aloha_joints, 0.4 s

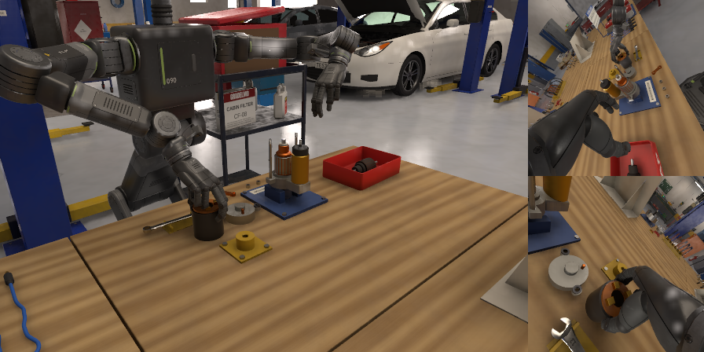R joints 95 57 -123 117 -143 45 -105, 452 -224 864, 0 0 -100, 98 21 0, 68, tips 15 5 125, 24 88 125, 6 88 125, -10 40 60, -21 40 55. L joints 83 60 -73 96 112 -73 -45, 460 239 1032, 0 0 -100, -21 98 0, 66, tips 15 -6 124, 24 -87 125, 6 -87 126, -10 -40 66, -21 -39 60. Torso joints 319. Base. Camera 1147 -740 1312, -64 66 -39, 72 69 -2
[1.444, 1.052, -1.277, 1.672, 1.961, -1.268, -0.784, 0.69, 0.015, -0.006, 0.124, 0.024, -0.087, 0.125, 0.006, -0.087, 0.126, -0.010, -0.040, 0.066, -0.021, -0.039, 0.060, 1.658, 0.992, -2.139, 2.038, -2.498, 0.789, -1.831, 0.71, 0.015, 0.005, 0.125, 0.024, 0.088, 0.125, 0.006, 0.088, 0.125, -0.010, 0.040, 0.060, -0.021, 0.040, 0.055, 0.319, 0.000, 0.000, 0.000]

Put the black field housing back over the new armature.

[1.443, 1.055, -1.277, 1.676, 1.961, -1.267, -0.784, 0.69, 0.015, -0.006, 0.124, 0.024, -0.087, 0.125, 0.006, -0.087, 0.126, -0.010, -0.040, 0.066, -0.021, -0.039, 0.060, 1.720, 1.012, -2.132, 2.075, -2.427, 0.818, -1.875, 0.56, 0.017, 0.037, 0.121, 0.023, 0.072, 0.124, 0.006, 0.071, 0.122, -0.010, 0.041, 0.058, -0.021, 0.041, 0.052, 0.319, 0.000, 0.000, 0.000]
